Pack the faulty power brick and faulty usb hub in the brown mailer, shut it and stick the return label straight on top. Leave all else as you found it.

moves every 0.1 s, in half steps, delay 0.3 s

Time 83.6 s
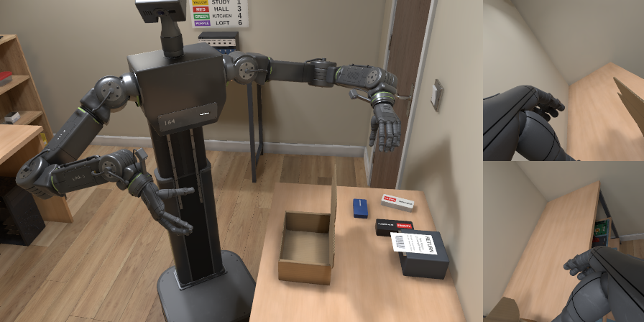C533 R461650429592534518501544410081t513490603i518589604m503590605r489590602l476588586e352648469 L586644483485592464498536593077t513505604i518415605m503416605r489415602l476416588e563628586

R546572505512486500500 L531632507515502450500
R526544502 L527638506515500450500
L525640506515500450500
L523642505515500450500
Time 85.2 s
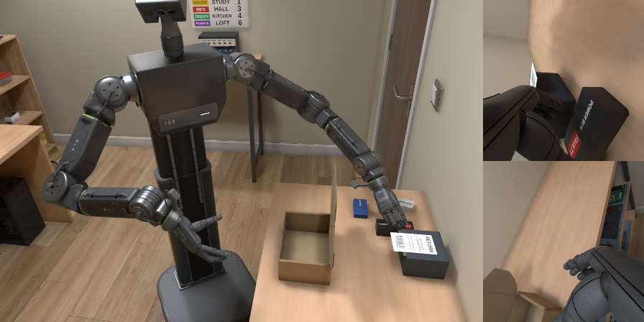C533 R476672430589530535514555418081t513490603i518589604m503590605r489590602l476588586e366658467 L609717486559580489519500598077t513505604i518415605m503416605r489415602l476416588e554655573

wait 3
R497498504 L496496501
R495498503
R495498503
hold
hold
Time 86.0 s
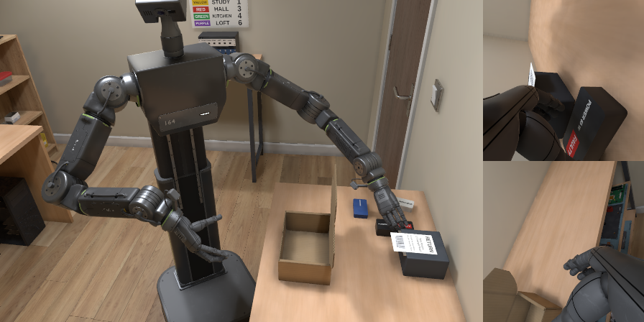C533 R476672430589530535514555418081t513490603i518589604m503590605r489590602l476588586e366658467 L609717486559580489518500598077t513505604i518415605m503416605r489415602l476416588e554655573

L498498502t500499500i500501500r500501500
L497506504t500498500r500504500l500503501
L497516506t500492501i500504501m500502500r500506500l500505502
L497526506t500498500i500502500r500502500l500501500
L497530504t500497500i500504500m500505500r500503500l500502501
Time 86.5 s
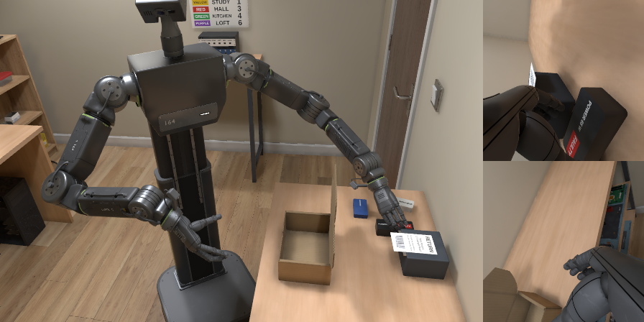C533 R476672431589530535514555418081t513490603i518589604m503590605r489590602l476588586e366658467 L609717486559580489518500598077t513505604i518416605m503416605r489415602l476416588e554655573

L498526502m500505500
L498522502t500498500i500499500m500501500
Lt500487500i500506500m500503500
Lt500499500i500502500m500501500
